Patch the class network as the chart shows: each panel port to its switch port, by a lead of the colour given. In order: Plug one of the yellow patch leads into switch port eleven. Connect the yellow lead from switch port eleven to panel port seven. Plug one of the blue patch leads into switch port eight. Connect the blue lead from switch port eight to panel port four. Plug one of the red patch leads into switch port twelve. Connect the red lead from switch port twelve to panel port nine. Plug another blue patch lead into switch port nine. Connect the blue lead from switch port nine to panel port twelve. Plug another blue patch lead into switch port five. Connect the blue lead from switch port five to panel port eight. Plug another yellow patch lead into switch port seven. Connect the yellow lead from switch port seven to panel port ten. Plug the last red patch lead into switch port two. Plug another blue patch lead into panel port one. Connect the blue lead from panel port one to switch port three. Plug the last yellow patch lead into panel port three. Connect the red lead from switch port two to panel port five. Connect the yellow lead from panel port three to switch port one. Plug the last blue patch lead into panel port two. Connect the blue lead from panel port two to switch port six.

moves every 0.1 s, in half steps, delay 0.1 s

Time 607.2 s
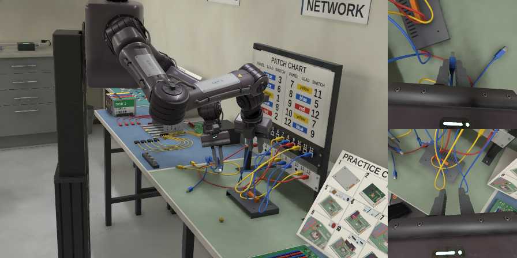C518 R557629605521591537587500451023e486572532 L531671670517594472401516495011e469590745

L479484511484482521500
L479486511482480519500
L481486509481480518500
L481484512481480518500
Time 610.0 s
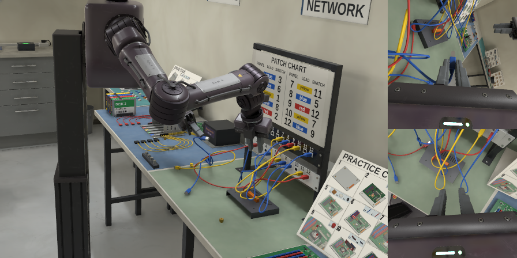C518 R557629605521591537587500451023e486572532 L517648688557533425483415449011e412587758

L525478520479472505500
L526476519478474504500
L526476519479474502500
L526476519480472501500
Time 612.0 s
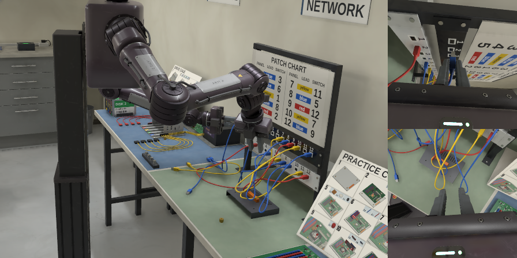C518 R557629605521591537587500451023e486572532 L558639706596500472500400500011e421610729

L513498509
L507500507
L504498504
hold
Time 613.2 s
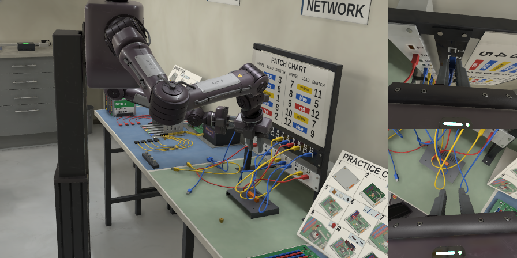C518 R557629605521591537587500451023e486572532 L562639708596500472500400500011e423610729

L500500503
L503500503
L506500503
L507500504
L509498505
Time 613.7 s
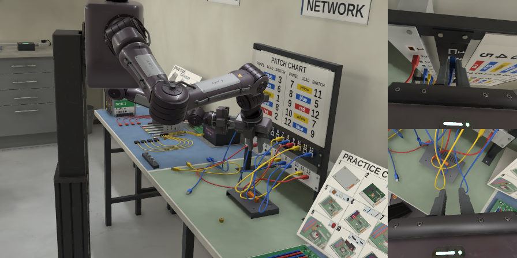C518 R557629605521591537587500451023e486572532 L563639708596500472500400500011e425611729

L510496507
L509498508
L510498509
hold
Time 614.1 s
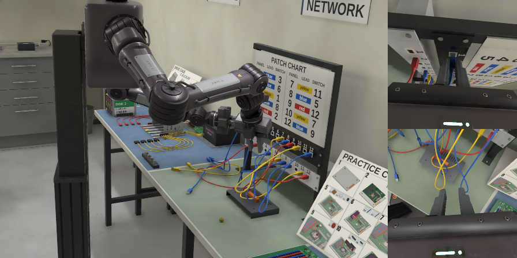C518 R557629605521591537587500451023e486572532 L565639709596500472500400500011e427611729

L506498505
hold
hold
L513498512500496500500
L522498517500494500500
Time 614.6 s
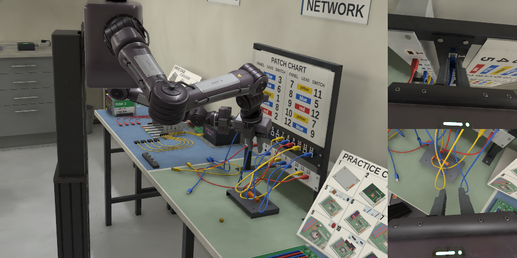C518 R557629605521591537587500451023e487572533 L565639709596500472500400500011e427611729

L525498523
L525498523500492500500
hold
hold
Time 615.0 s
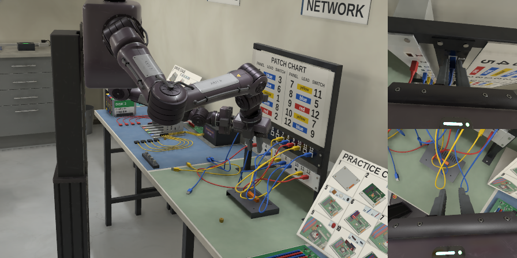C518 R556629604521590537587500451023e487572533 L566639709596500472500400501011e429611729

L516498518501494501500
L509498511501496501500
L503498506501498499500
L497498503
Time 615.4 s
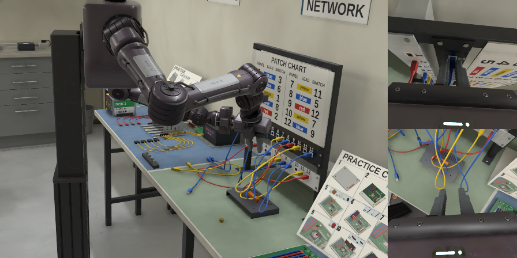C518 R557629605521591537587500451023e487572533 L566639709596500472500400500011e428611729

L496498502500498500500
hold
hold
L497498503500500500512
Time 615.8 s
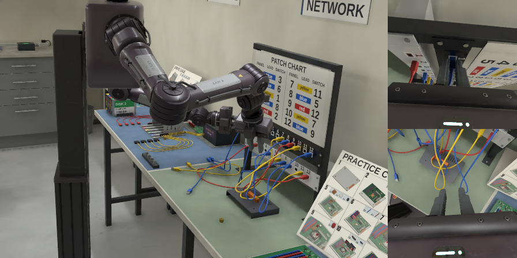C518 R557629605521591537587500451023e487572532 L566639709596500472500400500011e427611729

hold
hold
hold
hold
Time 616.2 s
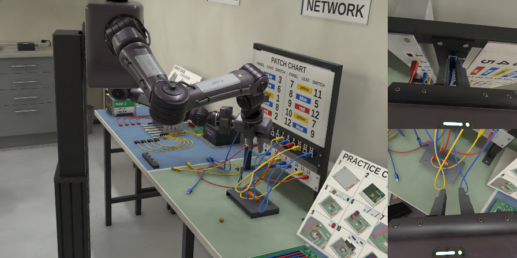C518 R557629605521591537587500451023e486572532 L566639709596500472500400500016e427611729

hold
L487498502
L471498506
L454498509
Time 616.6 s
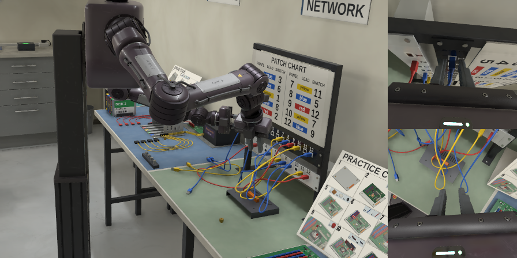C518 R557629605521591537587500451023e486572532 L564639710596500472500400500023e424610730

L442498510
L432490503
L421480495e430478512
L417474487503500500500e426470513
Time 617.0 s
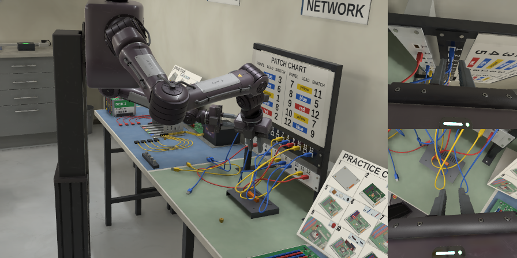C518 R557629605521591537587500451023e486572532 L551638711596500472500400500023e410607731

L420474481507500501500
L433476482514500505500
L450482484525500512500
L464488486532500513500
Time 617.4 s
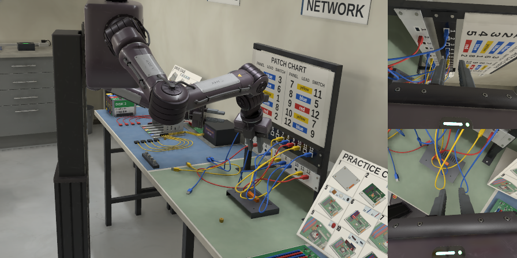C518 R557629605521591537587500451023e487572532 L535632707596506472504400491023e396599734

L468492487533500514500
L470492489533500514500
L468490487535500515500
L467490486535500515500
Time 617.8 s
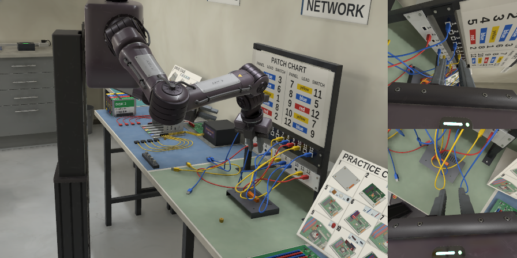C518 R557629605521591537587500451023e487572533 L528630704594524476515407466023e391593738

L470490486533500514500
L472496486532504513500
L474502484527510511500
L479510481522518509500e513484533
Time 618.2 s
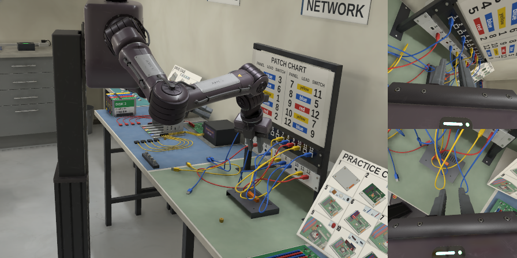C518 R557629605521591537587500451023e487572533 L522629701590540482523421443023e389589740

L483522480516528506500e525480547
L486528479514534505500
L488528478513536504500
L486530477511536502500
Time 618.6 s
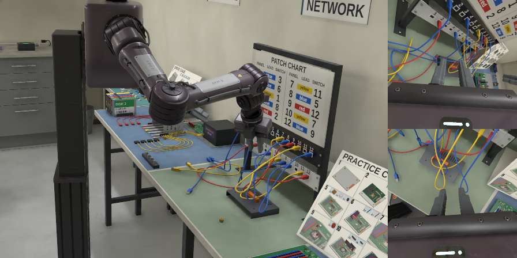C518 R557629605521591537587500451023e487572533 L519634696583547469513430429023e394585750

L488528475511536502500
L488528475513536501500
L486528477511536499500
L486528477511538499500
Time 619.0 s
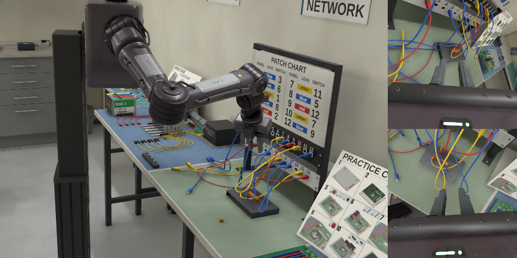C518 R557629605521591537587500451023e487572532 L517641690571551452493437422023e402584756

L486528477513536498500
L486528477513536498500
L486528477513536498500
L486528477513536495500
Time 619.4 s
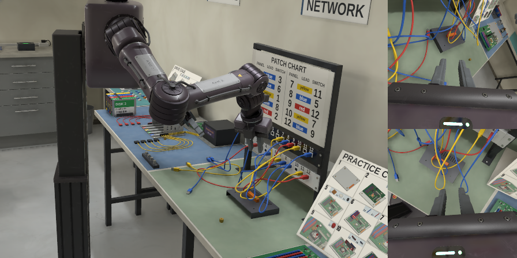C518 R557629605521591537587500451023e487572532 L514647685556556439470445422023e411586758

L488528475513536495500
L488528475513536495500
L488528475511536494500
L486530474510534492500
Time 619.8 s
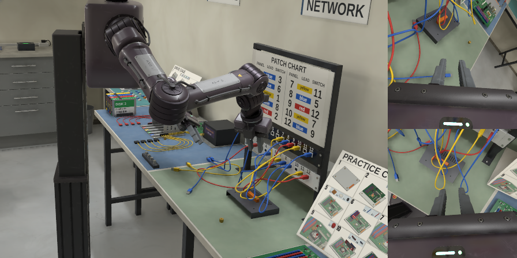C518 R557629605521591537587500451023e486572532 L512654679540560431447454429023e420589758

L486528477510534492500
L486526477510536492500
L488526478510536492500
L489524479508536491500
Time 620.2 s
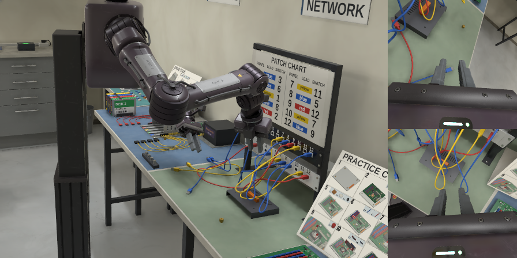C518 R557629605521591537587500451023e486572532 L509661674525563426427462443023e429593756

L492518485508536488500
L494512489508534488500
L493508493507534490500
L494508495507536490500
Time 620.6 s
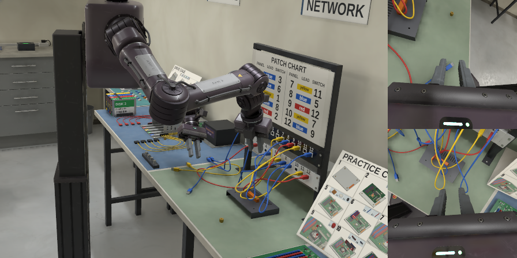C518 R557629605521591537587500451023e486572532 L508664670510566425411472464023e439595754

L497506494505536488500
L497506492504536487500
L495508493504536487500
L495506493502536489500
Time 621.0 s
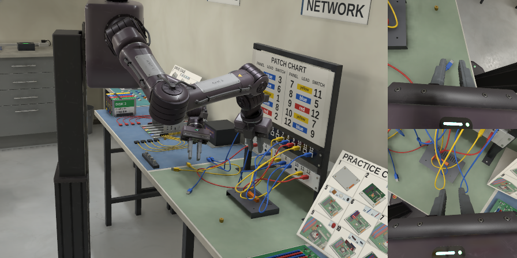C518 R557629605521591537587500451023e486572532 L507666669495568427402482489023e449595751

L494506495502534489500
L494506495501534487500
L495506493498536487500
L495508493498536487500
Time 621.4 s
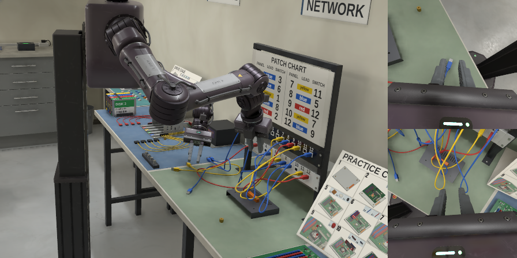C518 R557629605521591537587500451023e486572532 L507668667482569430402491516023e459594747

L495512493499534489500e552486482
L494524492500526492500e546486482
L494540492498516493500
L492546490498508496500
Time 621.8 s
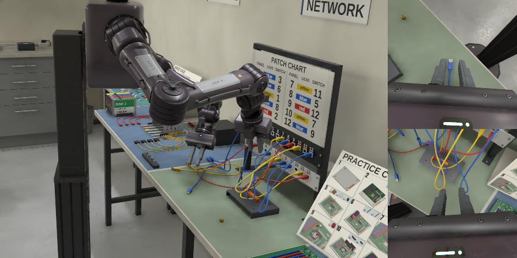C518 R557629605521591537587500451023e486572532 L506673665472570435408499538023e467593743

L494538495
L494526497
hold
hold
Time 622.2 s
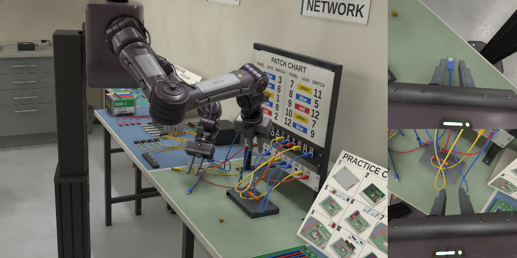C518 R557629605521591537587500451023e486572532 L505680664471570435408500540023e468594740

hold
L496516496
L492534490500496500500
L490544488500494500500
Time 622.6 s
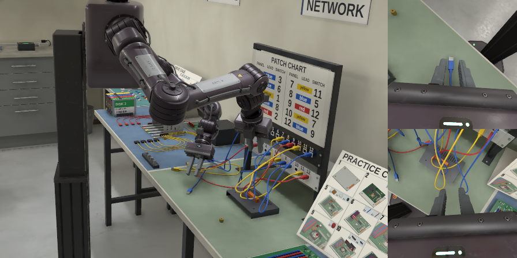C518 R557629605521591537587500451023e486572532 L505683663472570435408500540023e468596738

L491546489500494500500
L494540492
L496532496501498499500
L496522499
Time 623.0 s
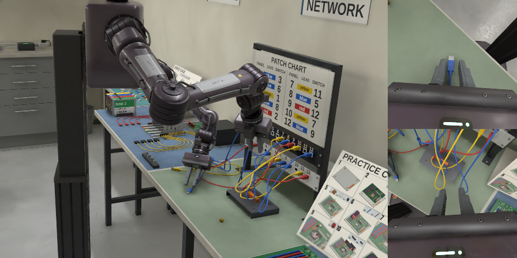C518 R557629605521591537587500451023e486572532 L504692661474570434407500536023e469599733

L497516500
hold
hold
L497498503500500500477
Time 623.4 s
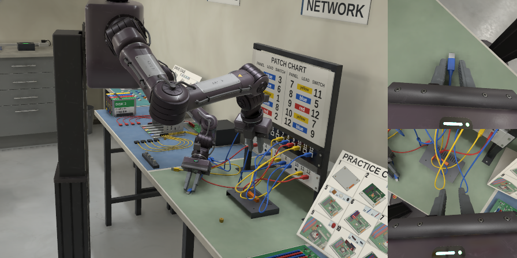C518 R557629605521591537587500451023e486572532 L504695660474571434407500536023e469599731

hold
hold
hold
hold
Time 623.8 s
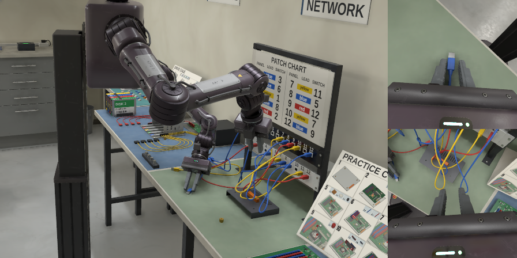C518 R557629605521591537587500451023e486572532 L504695661474571434407500536014e469599731

hold
hold
hold
L499474504
L502450510500498500500
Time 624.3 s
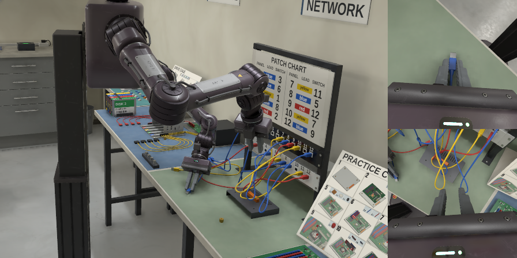C518 R557629605521591537587500451023e486572532 L504693661474571434407500536013e468599733

L505442515500494500500
L505444515499488501500
L508454515497478500500
L512466516499470499500
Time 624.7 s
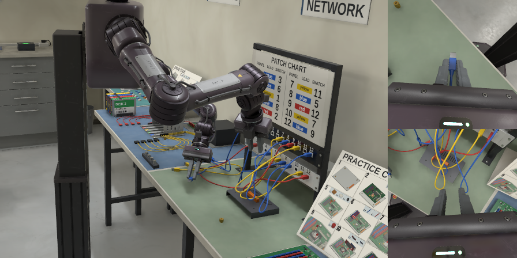C518 R557629605521591537587500451023e486572532 L506682664481571432404500526013e462596743

L514472518500464500500
L514474518500462500500
L514476518499462499500
L514476518499464499500
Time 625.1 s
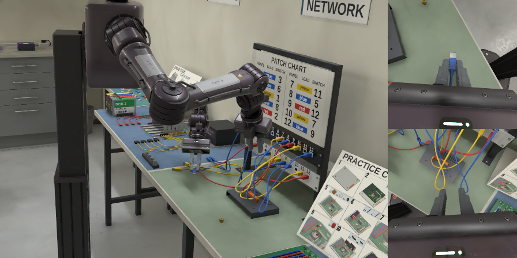C518 R557629605521591537587500451023e486572532 L509676668501571429400500498013e449596750

L512476516500464500500
L513476515500462500500
L515476516499462499500
L514474518499464499500
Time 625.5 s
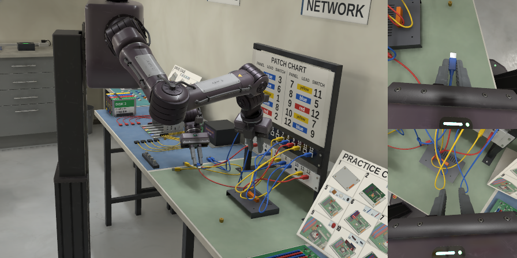C518 R557629605521591537587500451023e486572532 L513671671521571433405500470013e438594755

L512474516499464499500
L513476515500464500500
L513476515500462500500
L513476515500462500500
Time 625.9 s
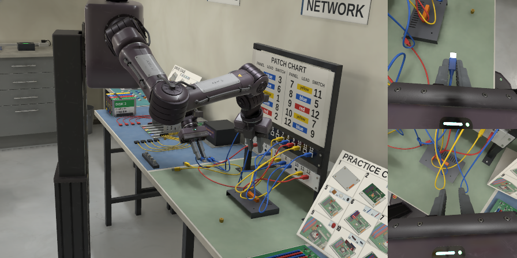C518 R557629605521591537587500451023e486572532 L516665675539571441417499445013e430592757

L512476516499464499500
L514476518500464497500
L515476513501462499500
L516476509500462500500
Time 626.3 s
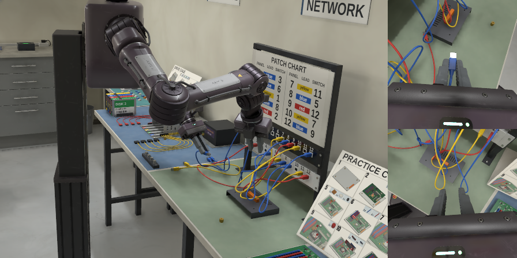C518 R557629605521591537587500451023e486572532 L520660678554571455436500423013e424592756

L516478506500464500500
L519480503500464500500
L523478502500462500500
L523480499500462500500
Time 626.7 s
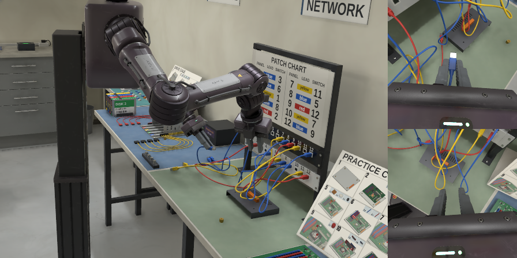C518 R557629605521591537587500451023e487572532 L524656679565571472460499408013e421597751

L523478499501464499500
L521478500501464499500
L521480500500462500500
L524480500500462500500
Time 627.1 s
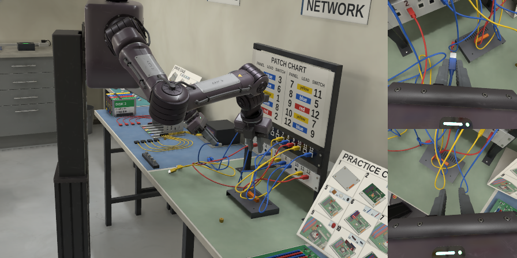C518 R557629605521591537587500451023e487572532 L530651679570571491488500401013e423604742

L524480500501464499500
L523480502501462499500
L523480502500462500500
L524480500500464500500
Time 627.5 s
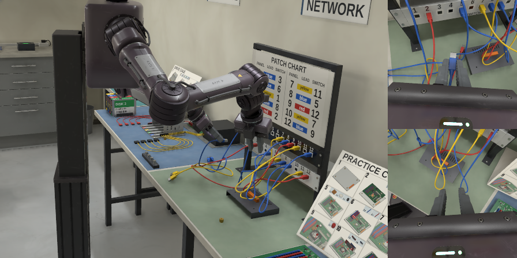C518 R557629605521591537587500451023e487572532 L536647679570571511516500401013e436610732

L526482502501464499500
L529486504501466499500
L534500510500476500500e538506440
L543514518501486501500
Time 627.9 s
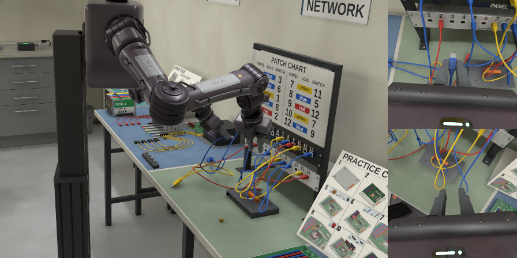C518 R557629605521591537587500451023e486572532 L543645680565571527539500408013e451611719

L549526526
L554532527
L555536529
L554536527
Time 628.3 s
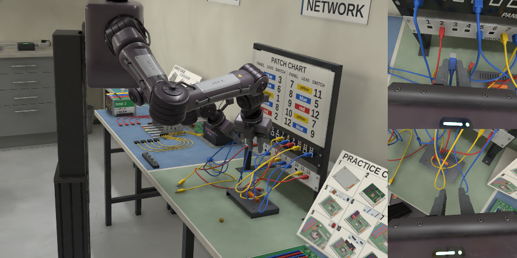C518 R557629605521591537587500451023e486572532 L555653685564571530541501409013e451612716

L549534523
L545526522
L538514518
L529506516
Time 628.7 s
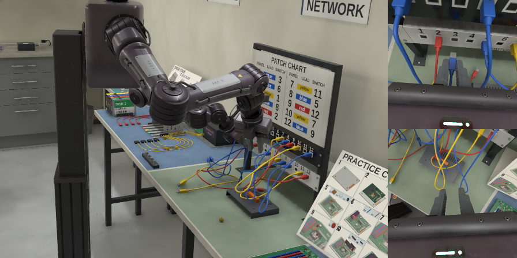C518 R557629605521591537587500451023e486572532 L565659690564571529541501409013e453612712

L519502512
L512498508
L504496504
hold
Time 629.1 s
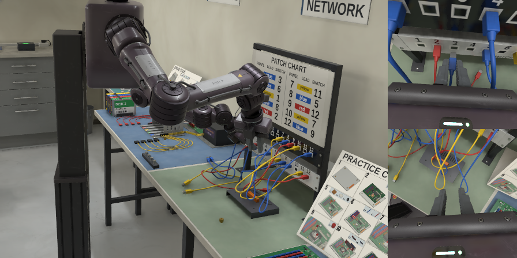C518 R557629605521591537587500451023e486572532 L569659691564571529541500409013e454612711

hold
L500500503
L503500503499500501500
L506498503
L509498505499500501500
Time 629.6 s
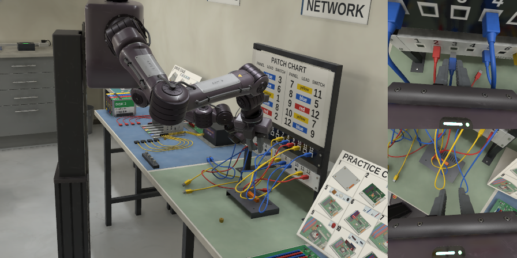C518 R557629605521591537587500451023e486572532 L569660691564571529541500409013e455612711

L510498507
L510498507
L509498508
L509498508
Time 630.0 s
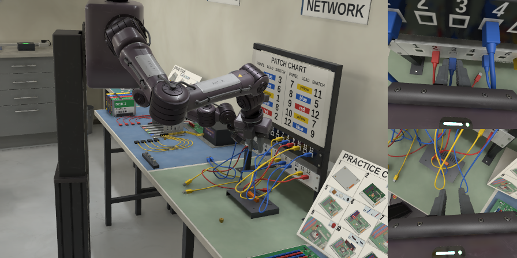C518 R557629605521591537587500451023e486572532 L572660692563572528541500409013e456611710

hold
hold
hold
hold
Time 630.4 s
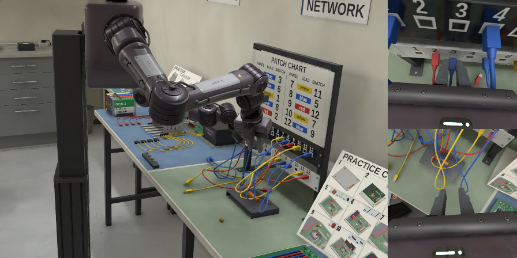C518 R557629605521591537587500451023e487572532 L573660693563572528541500409013e457611710

L512496508
L519494512501500496500
L525492514503498494500
L531490517502498491500
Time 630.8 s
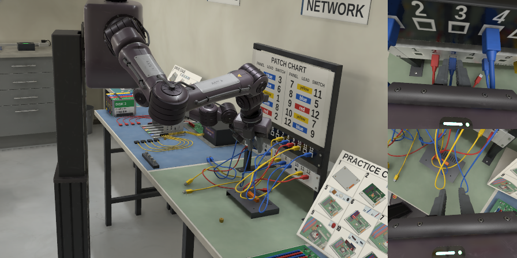C518 R557629605521590537587500451023e487572533 L573660693563572528540500409013e458611709

hold
L522490515501500493500
L513492509501500496500
L505494507500500497500
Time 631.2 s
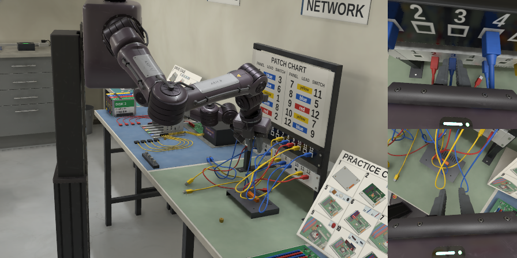C518 R557629605521590537587500451023e487572533 L574660693563572528541500409013e458611709

L497496503
L492498500499500499500
L492498500
hold
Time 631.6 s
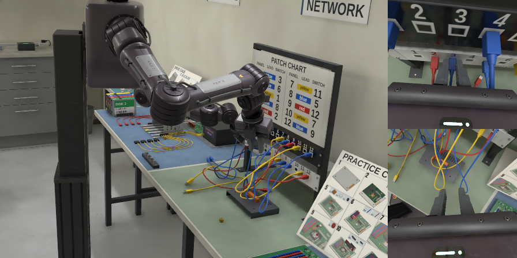C518 R558629605521591537587500451023e487572532 L574660693564572528541499409013e457611710

hold
hold
hold
hold
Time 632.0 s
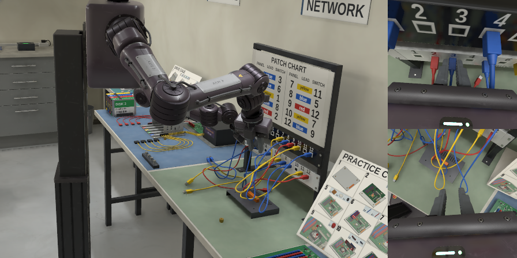C518 R557629605521591537587500451023e486572532 L574660693564572528540499409013e457611710

hold
L492498500501498501510
hold
hold
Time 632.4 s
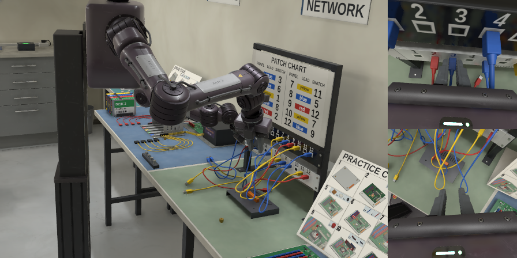C518 R557629605521591537587500451023e486572532 L574660693564572529541500409013e457611709

hold
L496498502500500500500e507496507
Le516490530
Le525482550
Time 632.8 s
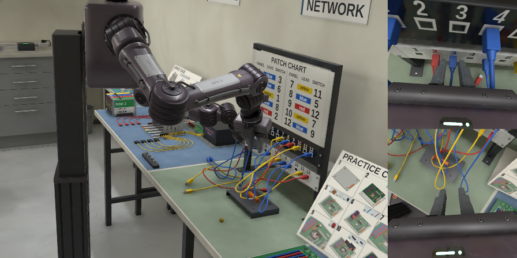C518 R557629605521591537587500451023e486572532 L573659693564572529541500409023e458610713

L500500503e528478555
L499498501e529474551
Le528472547
Le529470540
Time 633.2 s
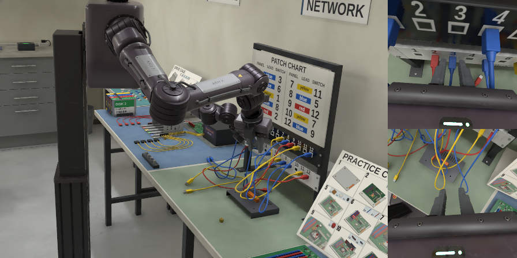C518 R557629605521591537587500451023e486572532 L573660693564572529541500409023e464604725

Le528470534
Le530468530
Le530468527
Le531466523
